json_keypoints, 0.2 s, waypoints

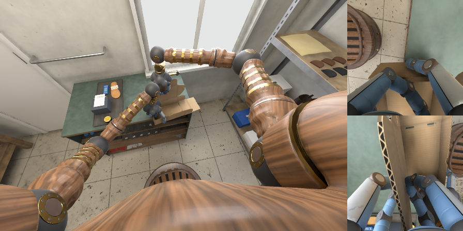R 678 -64 180, 0 0 -100, -71 70 0, 6, tips 0 -15 178, 11 0 178, 1 11 177, -10 -3 177. L 579 44 39, -2 15 -99, 61 78 11, 95, tips 0 16 181, -26 0 113, 1 -99 178, -1 -21 167. Base. Camera 102 -15 840, 48 -11 -87, -22 -98 0
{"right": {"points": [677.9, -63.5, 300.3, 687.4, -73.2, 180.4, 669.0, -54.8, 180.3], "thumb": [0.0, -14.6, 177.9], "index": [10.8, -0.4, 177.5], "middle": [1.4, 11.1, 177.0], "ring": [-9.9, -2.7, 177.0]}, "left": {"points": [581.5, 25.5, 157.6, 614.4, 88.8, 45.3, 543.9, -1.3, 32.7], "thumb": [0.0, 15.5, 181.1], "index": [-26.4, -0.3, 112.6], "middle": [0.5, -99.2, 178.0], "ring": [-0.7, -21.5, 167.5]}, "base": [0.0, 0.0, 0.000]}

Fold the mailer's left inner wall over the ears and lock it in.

{"right": {"points": [677.2, -61.8, 296.5, 684.2, -69.1, 176.5, 670.1, -54.9, 176.5], "thumb": [2.0, -4.9, 172.9], "index": [-2.2, 0.3, 170.2], "middle": [-7.6, -1.9, 169.0], "ring": [1.9, 0.2, 170.2]}, "left": {"points": [580.6, 23.3, 158.9, 608.8, 78.8, 45.2, 548.2, 2.5, 35.1], "thumb": [0.0, -9.0, 166.1], "index": [-23.4, -0.3, 119.5], "middle": [5.3, -91.4, 179.1], "ring": [7.9, -10.6, 163.9]}}
